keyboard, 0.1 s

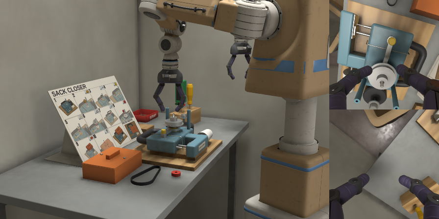R 330 265 1781, 0 100 0, -98 0 -22, 47, tips 0 -32 146, 0 32 147. L 19 339 1475, 0 100 1, -99 -1 13, 37, tips 0 27 146, 0 -27 146. Base. Camera 512, 0 23 97, 100 0 0

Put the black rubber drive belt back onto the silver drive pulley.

L> a6 f4 s21 x1
